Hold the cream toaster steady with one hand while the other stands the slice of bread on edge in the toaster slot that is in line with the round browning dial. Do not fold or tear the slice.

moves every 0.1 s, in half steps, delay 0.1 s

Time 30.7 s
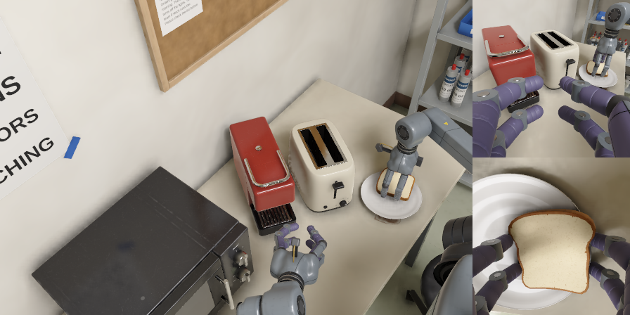C549 R608817482498600498552503586097t522442676i522558677m478559677r478449676e668752396 L519756399523541589597500475020t522519676i522480676m478480676r478520676e505780247

Ri500496499
Rt500502500r500502500
Rt500503500i500497499m500498500r500502500
hold
R500496500497500503500i500498500m500499500r500501500
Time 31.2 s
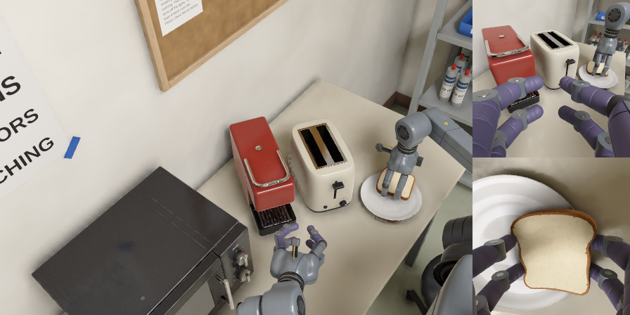C549 R608817482499600498552503586088t522446676i522553676m478555676r478453676e668752396 L519756399523541589597500475020t522519676i522480676m478480676r478520676e505780247

R501490501490500507500t500498500i500502500m500502500r500495500
R501486504483500510500t500496500i500504500m500503500r500491500
R503486506477500513500t500495500i500505500m500504500r500489500
R504490507478500512500t500499500i500501500m500499500r500495500
R504494507488500508500m500499500
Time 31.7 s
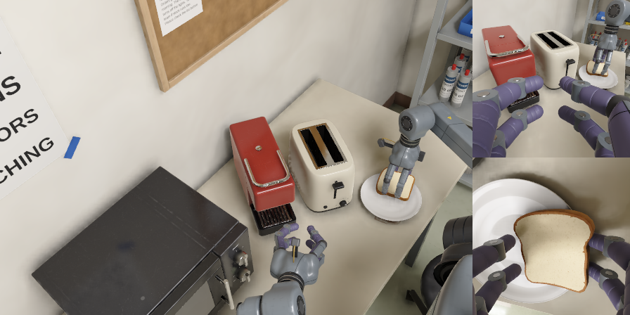C549 R608814483491599485551517584093t522444676i522556676m478557676r478446676e666752400 L519756399523541589597500475020t522519676i522480676m478480676r478520676e505780247

R504498504496500504500i500499500m500500499
R503498503t500505500i500494500m500495500r500506500
R504498504499500501500t500502500i500498500m500498500r500502500
R504500507496502501500t500505500i500495500m500495500r500505500
R504500507i500495500m500495500r500505500
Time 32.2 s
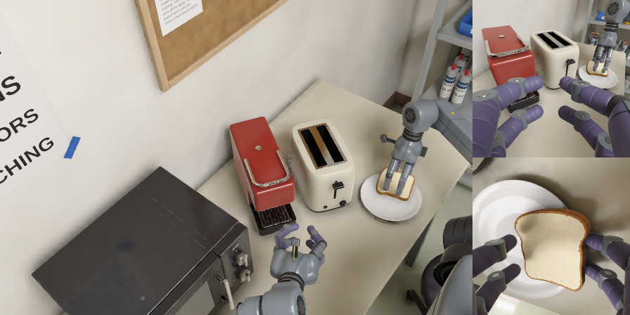C549 R609814484487597479550525583087t522447676i522553676m478554676r478447676e664752402 L519756399523541589597500475020t522519676i522480676m478480676r478520676e505780247

R503500506499500501500t500501500i500498500m500498500r500502500
R504500504497500503500t500505500i500495500m500495500r500505500
R504500504496500501500i500495500m500495500r500505500
R504500504496500501500t500505500i500495500m500495500r500505500
R503500506497500503500t500505500i500495500m500495500r500505500e491506505
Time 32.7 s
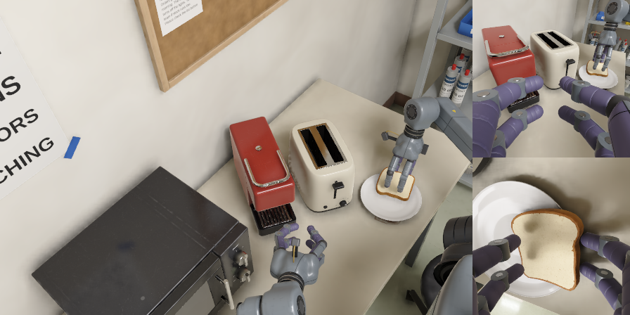C549 R610814486485596476550528582076t522453676i522547676m478548676r478452676e663751405 L519756399523541589597500475020t522519676i522480676m478480676r478520676e505780247

R503500506497500503500t500505500i500495500m500495500r500505500
R504500504497500503500t500505500i500495500m500495500r500505500
R504500504494500503500t500505500i500495500m500495500r500505500
R504500507494500503500t500505500i500495500m500495500r500505500e499488514
R504500507496500504500t500505500i500495500m500495500r500505500e501486513
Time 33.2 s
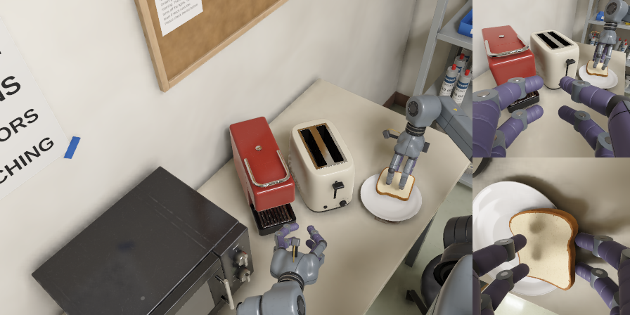C549 R611814487483594472549533580061t522460676i522540676m478541676r478459676e661752407 L519756399523541589597500475020t522519676i522480676m478480676r478520676e505780247

R505500506496500504500t500505500i500495500m500495500r500505500
R504500504t500505500i500495500m500495500r500505500
R501504501504500496500t500505500i500495500m500495500r500505500
R500508500513500491500i500496500m500495500r500504500
R499510499520500487500t500503499i500496499m500496499r500504499
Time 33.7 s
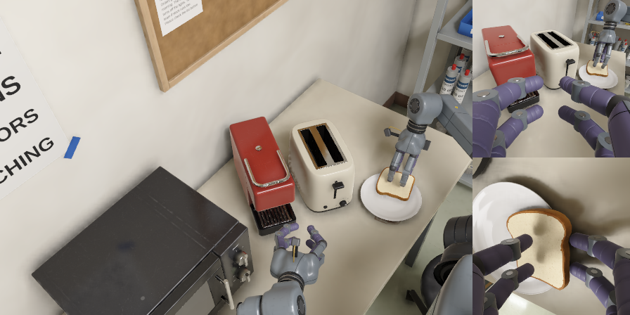C549 R612814489482594470549535580046t522468676i522533676m478534676r478467676e661750409 L519756399523541589597500475020t522519676i522480676m478480676r478520676e505780247

R497508497523500487500t500501500i500499500m500499500r500501500
R499504499515500492500t500501500i500499500m500499500r500501500
R501502501t500504499i500494499m500494499r500506499
R503502503499500501500t500504499
R503502506497500503500m500494499r500506499
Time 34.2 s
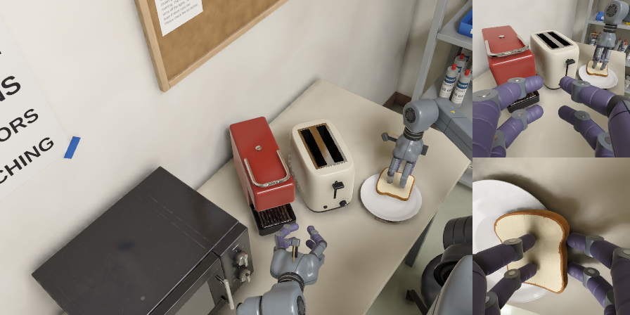C549 R612816489490598484551519584039t522471675i522529675m478530676r478470675e665750404 L519756399523541589597500475020t522519676i522480676m478480676r478520676e505780247

R503500506494500503500t500503500i500497499r500504499
R504498504493500504500i500497500m500497500
R504498504493500504500t500503500r500503500
R503500506493500504500i500497500m500497500r500503500
R504500507491500505500t500503500i500497500m500497500r500503500
